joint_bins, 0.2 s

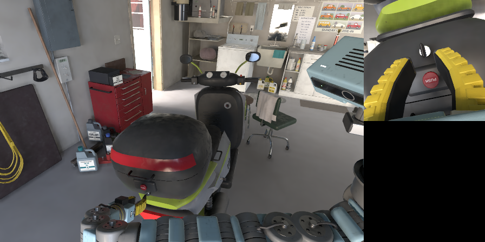R joints -27 31 0 -1 -59 -37 -84, 785 50 990, 4 -88 -48, 99 11 -11, 29. Torso joints 162. Base. Camera 392 513 1659, 37 -80 -47, -90 -43 2

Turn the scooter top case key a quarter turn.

112 126 140 127 121 132 128 78 132 128 128 128
